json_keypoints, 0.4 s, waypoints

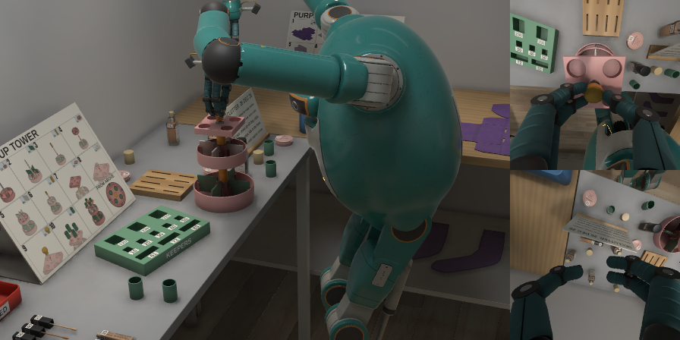R 341 -335 308, -1 0 -100, 5 100 0, 30, tips 0 -24 130, 12 23 131, -12 23 131. L 375 16 256, 0 1 -100, -38 -93 -1, 19, tips 0 18 145, 12 -19 146, -12 -17 147. Base. Camera 293 1791 914, 0 -91 -42, -100 2 -4
{"right": {"points": [342.1, -334.5, 427.6, 340.0, -359.7, 307.7, 342.5, -310.0, 307.5], "thumb": [0.0, -24.1, 129.6], "index": [11.5, 22.7, 131.1], "middle": [-11.5, 22.7, 130.6]}, "left": {"points": [375.3, 14.5, 375.6, 368.0, -2.1, 255.3, 382.7, 34.1, 255.8], "thumb": [0.0, 18.5, 145.0], "index": [11.5, -18.7, 146.3], "middle": [-11.5, -16.8, 146.7]}, "base": [0.0, 0.0, 0.000]}

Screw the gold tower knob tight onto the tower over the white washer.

{"right": {"points": [342.4, -335.1, 427.5, 340.2, -360.0, 307.5, 342.7, -310.8, 307.4], "thumb": [0.0, -24.0, 129.9], "index": [11.5, 22.3, 131.5], "middle": [-11.5, 22.5, 130.7]}, "left": {"points": [374.0, 14.5, 374.7, 363.4, 12.1, 254.5, 386.4, 19.6, 254.8], "thumb": [0.0, 7.7, 141.1], "index": [11.5, -9.0, 143.2], "middle": [-11.5, -6.3, 143.5]}, "base": [0.1, 0.1, 0.000]}
